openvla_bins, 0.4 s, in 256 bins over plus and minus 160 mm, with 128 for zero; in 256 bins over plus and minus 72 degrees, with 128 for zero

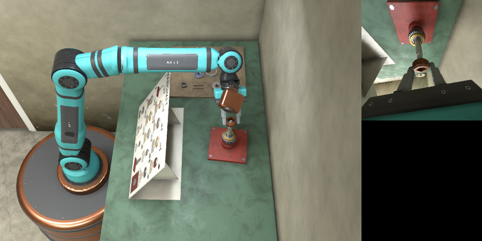R 183 1 1452, 8 93 35, 100 -9 2, 40. Base. Camera 1399, -4 -56 -83

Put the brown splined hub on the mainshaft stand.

128 131 133 128 128 128 0 128 128 128
